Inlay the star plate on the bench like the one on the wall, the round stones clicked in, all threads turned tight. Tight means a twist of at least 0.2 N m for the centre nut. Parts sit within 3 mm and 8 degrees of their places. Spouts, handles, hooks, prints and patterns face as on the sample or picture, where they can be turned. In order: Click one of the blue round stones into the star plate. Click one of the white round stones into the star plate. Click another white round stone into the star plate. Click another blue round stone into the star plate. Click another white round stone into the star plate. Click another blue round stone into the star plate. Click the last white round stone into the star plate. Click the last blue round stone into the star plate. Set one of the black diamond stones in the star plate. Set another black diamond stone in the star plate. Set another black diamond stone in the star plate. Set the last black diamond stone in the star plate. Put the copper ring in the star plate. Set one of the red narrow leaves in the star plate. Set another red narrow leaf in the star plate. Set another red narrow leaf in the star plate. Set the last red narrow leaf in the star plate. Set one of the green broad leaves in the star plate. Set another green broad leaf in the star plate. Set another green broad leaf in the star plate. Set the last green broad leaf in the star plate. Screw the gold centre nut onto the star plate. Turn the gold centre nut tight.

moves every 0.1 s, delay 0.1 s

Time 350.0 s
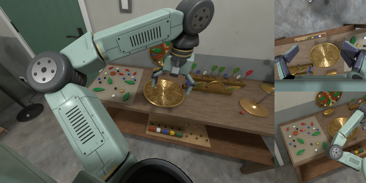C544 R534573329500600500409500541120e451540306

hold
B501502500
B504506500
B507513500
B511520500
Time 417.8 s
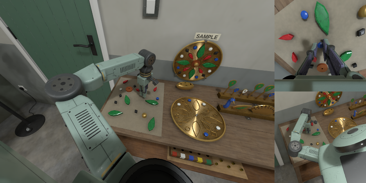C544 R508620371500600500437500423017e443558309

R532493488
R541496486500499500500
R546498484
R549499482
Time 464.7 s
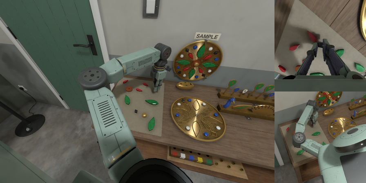C544 R536616378500600500536500407015e464559324

R546500479500512500500
R547500479500512499500
R547500479500511499500
R547500479500511500500
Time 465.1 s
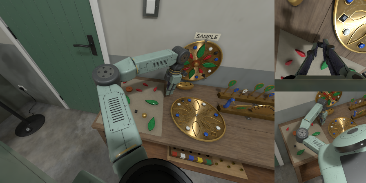C544 R550617371500600501523500403015e469561327

R546500479500512500500
R545500479500512500500
R547500479499511499500
R546500480500511499500
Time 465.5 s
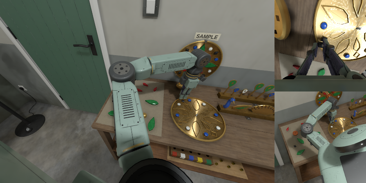C544 R572617361500600500504500400015e487560333

R546500479500511500500
R545500479500511500500
R543500480500511499500
R540501482500510499500
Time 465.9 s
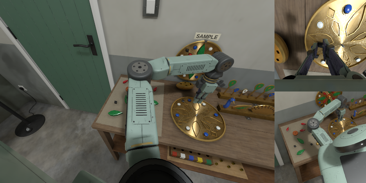C544 R591617352500600500488500401015e503560335

R535502485500509500500
R530503487500508500500
R523504490500506499500
R517504492500504499500
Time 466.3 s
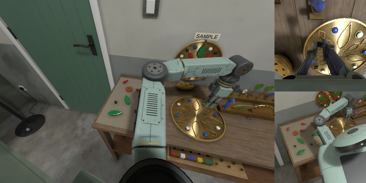C544 R604619347500600500476500403015e515561334

R511504495
R508503497500502500500
R504502498
R502501499
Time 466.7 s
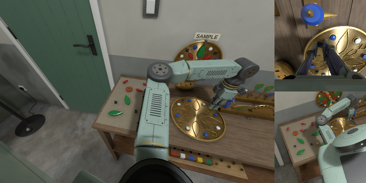C544 R608620345500600500474500404015e518562334

R501501499
hold
hold
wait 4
R499502500
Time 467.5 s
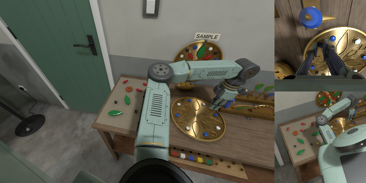C544 R608620345500600500474500404015e518562334

R499504501
R500505501
R500505500
R500504500
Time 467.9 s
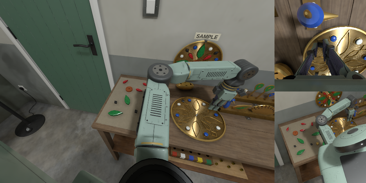C544 R608622345500600500474500404015e518563334

R500504500
R500504500
R500504500
R500503500
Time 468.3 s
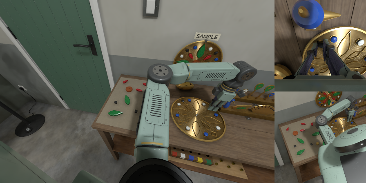C544 R608624345500600500474500404015e518564334

R500502500
hold
R500501500
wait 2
R500501500500500500510
R500501500500500500506
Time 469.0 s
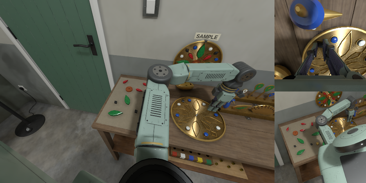C544 R608624345500600500474500404015e518564334

hold
hold
R500499500
R500497500
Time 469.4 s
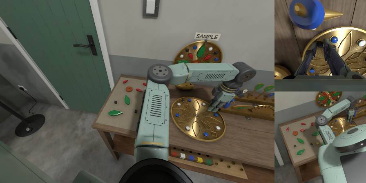C544 R608624345500600500474500404021e518564334

R500494500
R500492500
R496490500500501500500
R491490499500503500500
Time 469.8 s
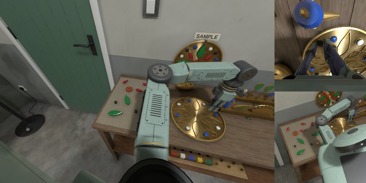C544 R608622345500600500474500404021e518563334

R481491499500507500506
R471494500500510500500
R461496500500514500500
R454498499500517500500
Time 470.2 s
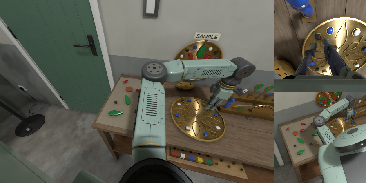C544 R599619345500600500463500407027e506561335

R450499498500519500500
R448500498500519501500
R448500498500519501500
R449500498499519501500e451507490
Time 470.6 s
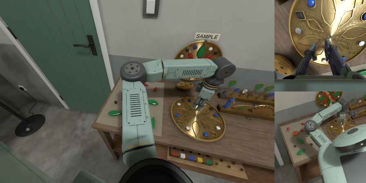C544 R578618344501600501440501420027e485562333

R448500499499520501500e452511488
R448500499499519501500e453510485
R449501498500519501500e453505481
R449501498500519501500e454505478
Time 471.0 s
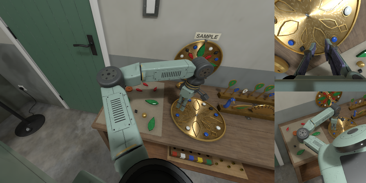C544 R559616343501600500420501440027e467564326

R448500499499519501500e456508476
R450500499499519500500
R449500498499519500500
R449500498500519501500
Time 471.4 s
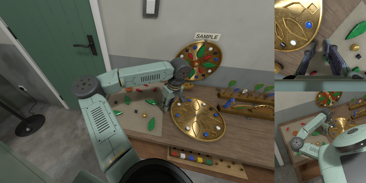C544 R537618342501600500408501462027e450568318

R448500498500519501500
R448501499500519501500e466493461
R452501499500518501500e469492461
R454501498500517501500e474499464
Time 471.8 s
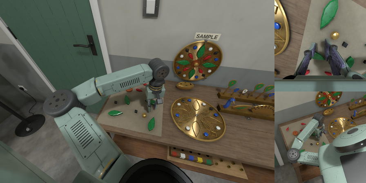C544 R513618341501600501400501492027e431569299

R462502498499515500500
R469502499499512500500
R478502500500508501500
R486501500500505501500
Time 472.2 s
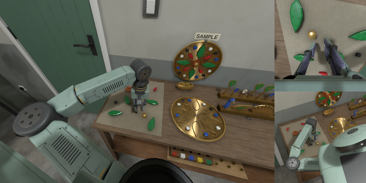C544 R498619341501600500401501511027e425572288

R492501500500503501500
R496500500500502500500
hold
R500500500
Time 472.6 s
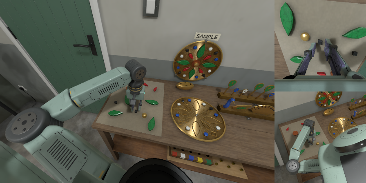C544 R495619341501600500401501516027e424573287

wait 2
R500503500
R500506500500499501500
R500509500
R501510500
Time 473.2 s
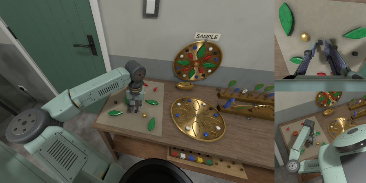C544 R495620341500600500401500515027e424573287

R501509500
R500507500
R500505500
R500503500
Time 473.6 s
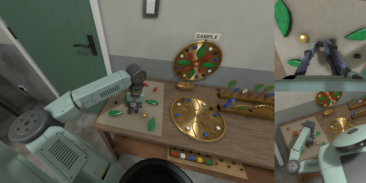C544 R495624341500600500401500515027e424575287

hold
hold
R500500500500500500482
hold
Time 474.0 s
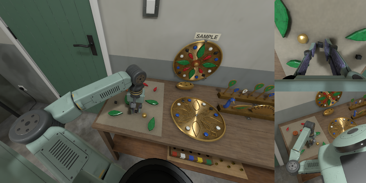C544 R495625341500600500401500515027e424575287

hold
hold
hold
hold
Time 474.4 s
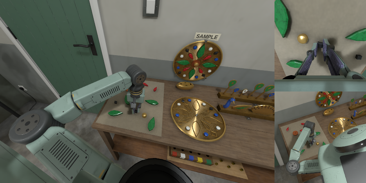C544 R495625341500600500401500515015e424575287

hold
hold
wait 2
R500498500
R500495500
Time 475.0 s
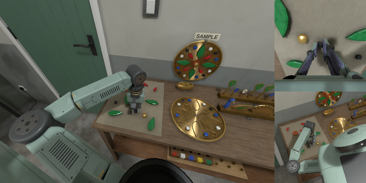C544 R495625341500600500401500515015e424575287

R500491500
R501489500
R506489498
R514489495
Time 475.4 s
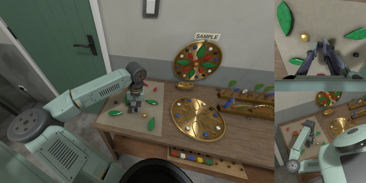C544 R495621341500600500401500515015e424573287

R524491492500501500500
R534494489
R544496485500501500500
R549498483500502500500
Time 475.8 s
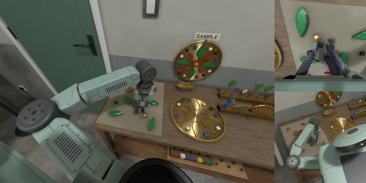C544 R507618337499600500401499515015e428570293

R552499482500502499500
R552500482499502499500
R552500482
R552500482500502499500
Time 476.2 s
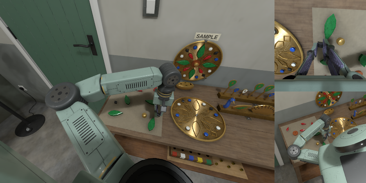C544 R529617329499600500402499518015e439566308

R551500482500502499500
R551500482500502499500
R553500482500502500500
R553500483500502500500
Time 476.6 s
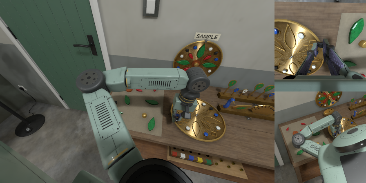C544 R553617321499600500402499521015e464561325

R553500482500502499500
R551500482
R549501483500501499500
R545501485500502499500
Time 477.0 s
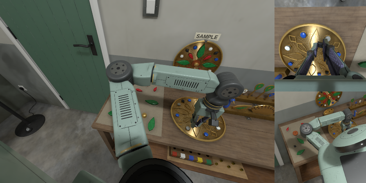C544 R575617314499600500403499523015e487559333

R539502487
R533503489500501499500
R526504491
R519504494500501500500
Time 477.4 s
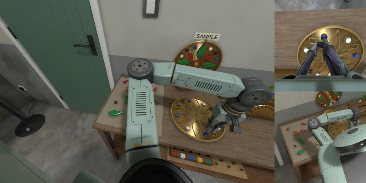C544 R589619309499600500403500525015e503558334

R513503496
R508503497
R504502498
R502501499
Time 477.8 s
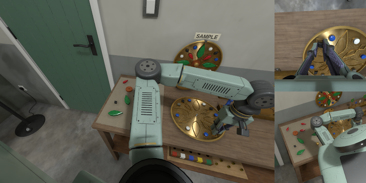C544 R593620307499600500403500526015e507559334

hold
hold
hold
R500500500
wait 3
R500502500
R500504500500501500500
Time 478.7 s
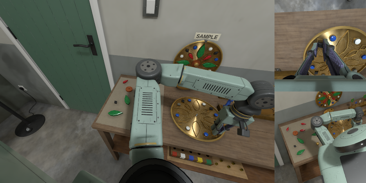C544 R594620307500600500403500526015e507559334

R500506500
R500505500
R500505500
R500504500
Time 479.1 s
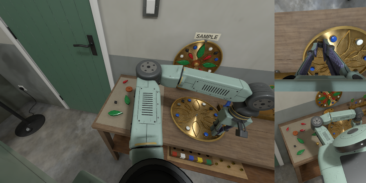C544 R593623307500600500404500527015e508560335

R500504500
R500503500
R499503500
R500504500
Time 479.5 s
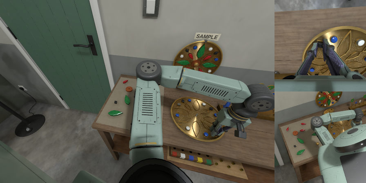C544 R593624307500600500404500527015e508561335

hold
hold
R500500500
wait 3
R500500500500500500510
R500500500500500500506
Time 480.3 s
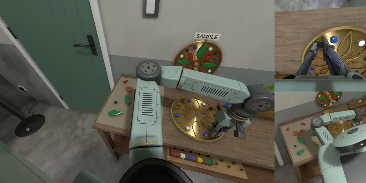C544 R593624307500600500404500527015e507561335

hold
hold
hold
R500498500
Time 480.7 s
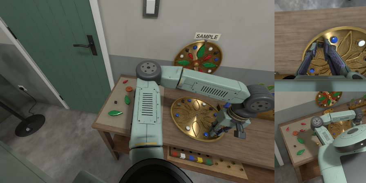C544 R593624307500600500404500527021e507561335

R500496500
R500493500
R498491501500499500500
R492490503500497500500
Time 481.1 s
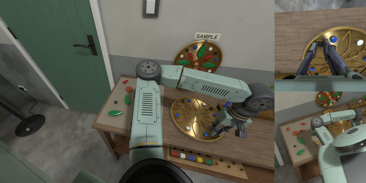C544 R593622307500600500403500526021e507560334

R484491507500494500506
R474493510500491500500
R465495514500488500500
R457497517500485500500
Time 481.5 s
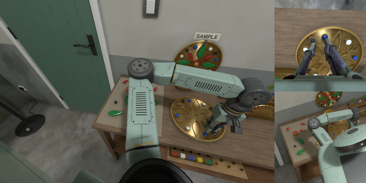C544 R583618311500600500401500514027e495558334

R453499519500483500500
R450500520500483500500
R449500520500483500500
R449500520500482501500
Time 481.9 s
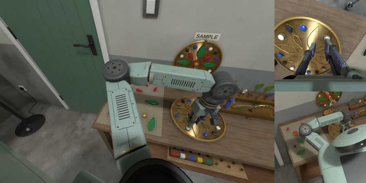C544 R562618319501600500401501489027e472558328

R451500519500482501500
R450501520500482501500
R450500520500483501500
R451500519500483501500
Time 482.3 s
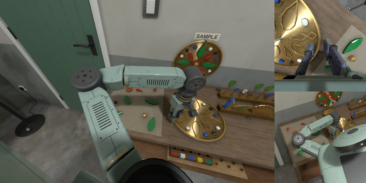C544 R541618328500600500407500464027e452559317

R450500519500483500500
R450500519500483500500
R450500520500483501500
R450500520500482501500
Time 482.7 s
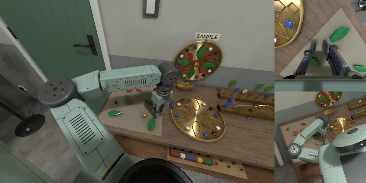C544 R521618335500600500418500442027e436560303

R450500520500482501500
R451500520500483501500
R450500520500483501500
R451500519500483500500
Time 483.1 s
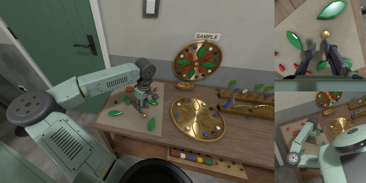C544 R500618344500600500436500424027e427562290

R450500520501482500500
R451501520501483501500
R452501519500484501500
R456501517500485501500
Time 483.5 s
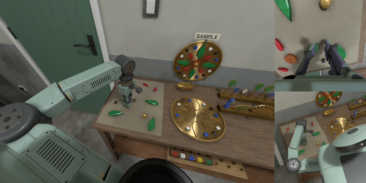C544 R479618352500600500456500410027e423563281

R461501515500486500500
R470502512501489500500
R477502509501492501500
R485502506500495501500
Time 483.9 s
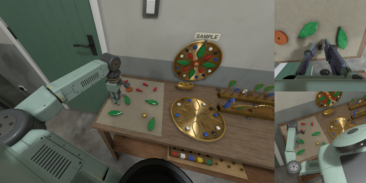C544 R465619357500600500472500404027e421563278

R491501504500497501500
R496500502500498500500
R498500501
hold
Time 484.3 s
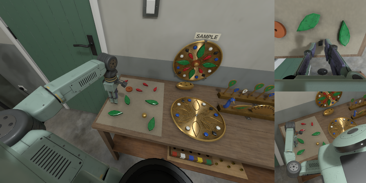C544 R463619358500600500475500403027e421563278

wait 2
R500502500
R500505499
R500509499
R500510499
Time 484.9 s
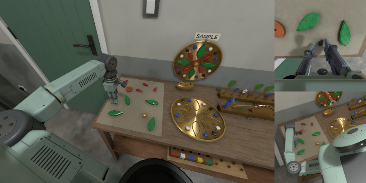C544 R462621358500600500475500403027e421564278

R500509500
R500507500
R500505500
hold
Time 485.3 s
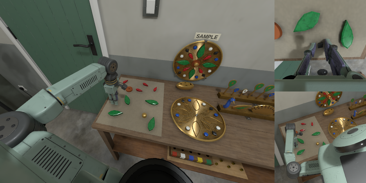C544 R462624358500600500475500403027e421566278

hold
R500500500501500500482
hold
R500500500500500500500
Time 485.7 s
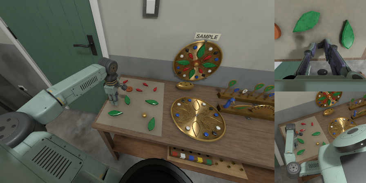C544 R462625358500600501475501403023e420566277

hold
hold
hold
hold
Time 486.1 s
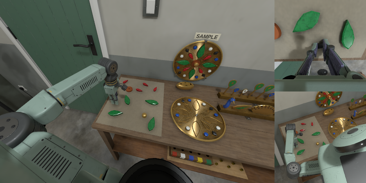C544 R462625358500600500475500403015e421566278

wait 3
R500498500
R500495500
R500491500
R501489500
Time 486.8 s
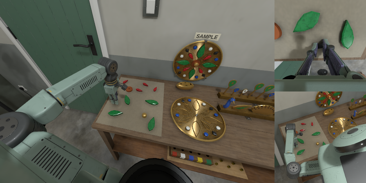C544 R462623358500600500475500403015e421565278

R505488498500498500500
R511489495500495500500
R521492492500491500500
R529493489500488500500
